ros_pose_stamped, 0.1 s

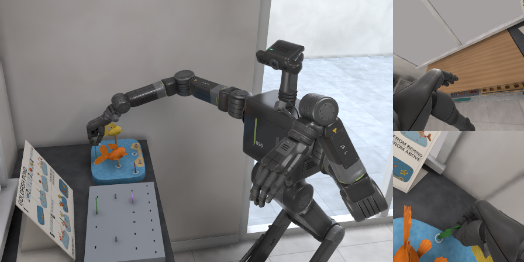R 470 -669 130, 8 -4 -100, 87 -48 9, 0, tips 15 40 124, 17 54 125, 7 45 63, -10 43 56, -22 42 51. L 454 379 483, 0 0 -100, -100 0 0, 96, tips 15 12 123, 21 -106 124, 4 -106 125, -13 -107 122, -28 -104 102. Base. Camera 1133 974 1089, -53 -71 -46, -81 59 3
right_pose: {position: {x: 0.4701, y: -0.6686, z: 0.1305}, orientation: {x: 0.860, y: 0.508, z: 0.025, w: 0.039}}
right_gripper: {position: 0.0000}
right_thumb: {thumb_x: 0.0154, thumb_y: 0.0401, thumb_z: 0.1241}
right_index: {index_x: 0.0166, index_y: 0.0540, index_z: 0.1251}
right_middle: {middle_x: 0.0066, middle_y: 0.0453, middle_z: 0.0628}
right_ring: {ring_x: -0.0101, ring_y: 0.0432, ring_z: 0.0557}
right_little: {little_x: -0.0218, little_y: 0.0418, little_z: 0.0506}
left_pose: {position: {x: 0.4541, y: 0.3788, z: 0.4826}, orientation: {x: 0.707, y: -0.707, z: 0.000, w: 0.001}}
left_gripper: {position: 0.0960}
left_thumb: {thumb_x: 0.0151, thumb_y: 0.0120, thumb_z: 0.1231}
left_index: {index_x: 0.0211, index_y: -0.1057, index_z: 0.1242}
left_middle: {middle_x: 0.0040, middle_y: -0.1062, middle_z: 0.1253}
left_ring: {ring_x: -0.0125, ring_y: -0.1069, ring_z: 0.1215}
left_little: {little_x: -0.0281, little_y: -0.1044, little_z: 0.1022}
base: {forward: 0.0000, left: 0.0000, turn_left: 0.000}

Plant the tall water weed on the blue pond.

right_pose: {position: {x: 0.4699, y: -0.6689, z: 0.1299}, orientation: {x: 0.860, y: 0.508, z: 0.025, w: 0.039}}
right_thumb: {thumb_x: 0.0173, thumb_y: 0.0492, thumb_z: 0.1215}
right_index: {index_x: 0.0180, index_y: 0.0451, index_z: 0.1221}
right_middle: {middle_x: 0.0066, middle_y: 0.0444, middle_z: 0.0635}
right_ring: {ring_x: -0.0102, ring_y: 0.0435, ring_z: 0.0556}
right_little: {little_x: -0.0214, little_y: 0.0418, little_z: 0.0505}
left_pose: {position: {x: 0.4542, y: 0.3789, z: 0.4826}, orientation: {x: 0.707, y: -0.707, z: 0.000, w: 0.002}}
base: {forward: 0.0000, left: 0.0001, turn_left: 0.000}
